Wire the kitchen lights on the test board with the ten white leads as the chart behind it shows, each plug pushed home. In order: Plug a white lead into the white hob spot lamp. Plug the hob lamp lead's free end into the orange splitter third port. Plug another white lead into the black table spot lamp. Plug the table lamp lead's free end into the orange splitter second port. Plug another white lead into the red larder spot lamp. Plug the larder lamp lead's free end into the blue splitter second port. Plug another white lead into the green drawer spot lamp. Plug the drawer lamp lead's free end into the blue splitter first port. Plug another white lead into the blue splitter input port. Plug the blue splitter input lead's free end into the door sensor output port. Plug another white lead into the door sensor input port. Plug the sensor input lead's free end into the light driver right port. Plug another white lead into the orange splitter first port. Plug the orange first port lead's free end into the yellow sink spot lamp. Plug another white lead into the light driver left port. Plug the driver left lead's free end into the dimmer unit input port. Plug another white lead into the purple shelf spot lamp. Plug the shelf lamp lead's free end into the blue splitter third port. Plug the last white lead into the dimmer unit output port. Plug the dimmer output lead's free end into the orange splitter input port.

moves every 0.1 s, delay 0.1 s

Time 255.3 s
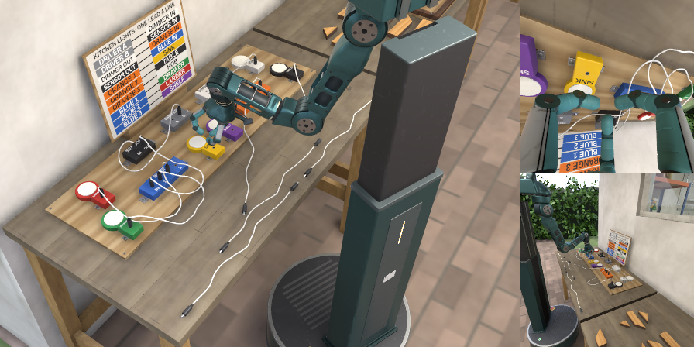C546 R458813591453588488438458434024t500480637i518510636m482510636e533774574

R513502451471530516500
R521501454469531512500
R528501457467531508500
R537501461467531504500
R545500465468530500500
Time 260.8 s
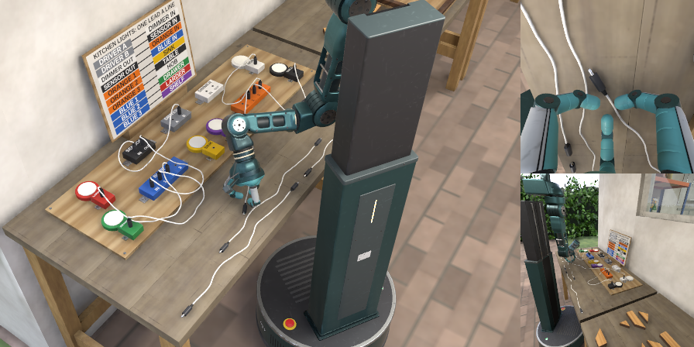C546 R490835550501600500457500590024t500480637i518510636m482510636e544778588

R500505500
hold
R500500500
hold
Rt500502500i498499500m502499500
R500501500t500505500i496498500m504498500
Ri496498500
Rt500504500i496497500m504498500
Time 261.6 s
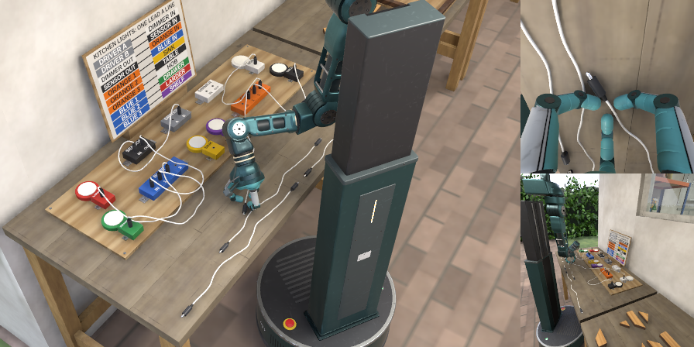C546 R490838550500600500457500590021t500482637i516509637m484509636e544778588

R500500500t500504500i496497500m504498500
Rt500504500i496497500m504498500
Rt500504500i496497500m504498500
Rt500504500i495497500m504498500
Rt500505500i495497500m504498500
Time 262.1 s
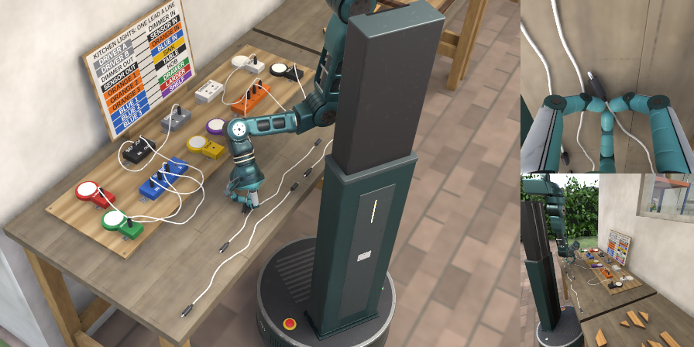C546 R490838550500600500457500590008t500488637i511506637m489506636e544778588

Rt500505500i495497499m505497500
Rt500505499i494497499m505497499
Rt500501499i498499499m506497499
Rt500507495i491495493m508495493
R501498500t500516487i479488480m520488480
